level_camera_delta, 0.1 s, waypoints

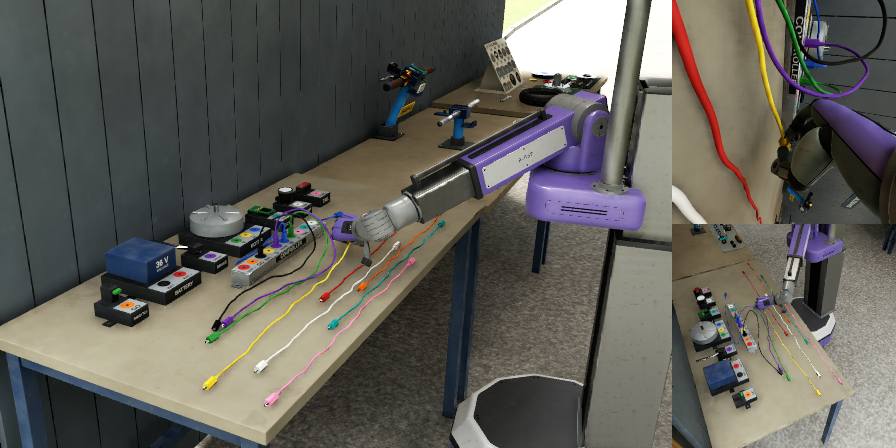R 51 772 1832, 25 59 77, -93 -7 35, 0, tips 17 35 104, 19 60 103, 7 33 73, -8 29 66, -17 31 59. Base. Camera 805, 0 37 93, 100 -1 0

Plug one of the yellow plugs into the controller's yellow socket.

R490480498490498500501t501510495i502491496m500500497r500500498l500500499 B500500500
